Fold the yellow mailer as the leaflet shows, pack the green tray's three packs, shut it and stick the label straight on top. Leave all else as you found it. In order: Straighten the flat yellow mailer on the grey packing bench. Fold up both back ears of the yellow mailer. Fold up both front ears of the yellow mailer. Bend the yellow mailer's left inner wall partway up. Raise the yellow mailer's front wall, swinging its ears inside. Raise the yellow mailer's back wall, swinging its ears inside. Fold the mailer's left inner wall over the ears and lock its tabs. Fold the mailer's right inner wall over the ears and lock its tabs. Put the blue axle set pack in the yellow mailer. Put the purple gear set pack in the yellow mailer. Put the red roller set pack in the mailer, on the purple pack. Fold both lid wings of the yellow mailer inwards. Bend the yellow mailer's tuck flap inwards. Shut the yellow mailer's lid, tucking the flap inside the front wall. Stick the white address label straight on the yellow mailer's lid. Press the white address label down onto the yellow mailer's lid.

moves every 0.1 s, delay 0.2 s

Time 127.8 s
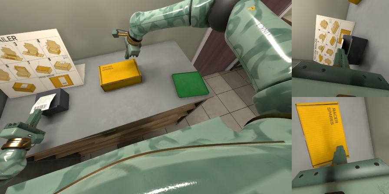C562 R473608375459590514471472591000e555533334 L383608296487517598505598483000e368543202

L538500536
L538501536e500521548
L538501536e504521551
L537501535e508520549
L539501533e512521547
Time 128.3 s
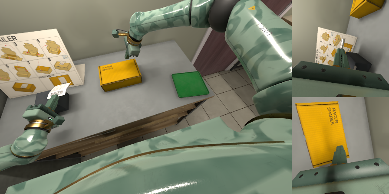C562 R473608375459590514471472591000e555533333 L402604313487517598505598483000e368551218

L541501532e516521546
L542501529e520521544
L543501527e523521541
L544501527e527521540
L545501527e530520538
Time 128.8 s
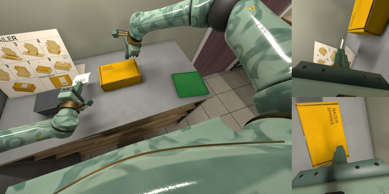C562 R473608375459590514471472591000e555533333 L423605331487517598505599484000e375563244

L545501526e533518535
L545502525e535516533
L545502524e537515531
L546502524e539513528
L546502523e541511526
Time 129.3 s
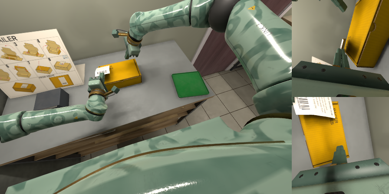C562 R473608375459590515471472591000e555533333 L447606346487517598505599484000e392573264

L543500521e539508522
L526500512
L509500504
hold
hold
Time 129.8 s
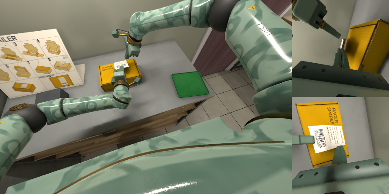C562 R473608375459590514471472591000e554533333 L468607357487517598505598484000e411578276

hold
hold
L499499500
L499498500
hold
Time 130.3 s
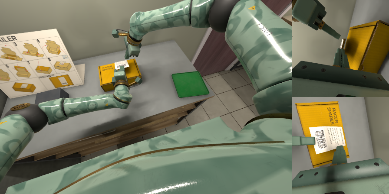C562 R473608375459590514471472591000e555533333 L469607357487517598505598483000e412578276

hold
hold
R489508501 L500506496500501500500
R478516502 L500513492500502500500
R473520501500500499500 L500517492
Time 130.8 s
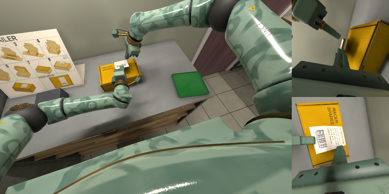C562 R473608375459590515471472591000e555533333 L469607357487517598505598484000e411578277

R476517501 L501517494
R485511501500500500500 L503517495
L502515496
R499504500 L501509497
R500508501
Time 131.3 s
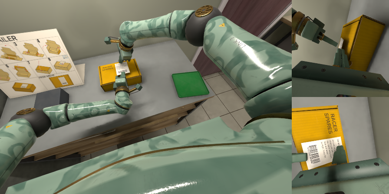C562 R462617376460591514470473592000e541542331 L469616354489517598505598483000e412582274

R500510501
R500509501
R500506500
R500505500 L500500499500500500514
L500497499e499496503
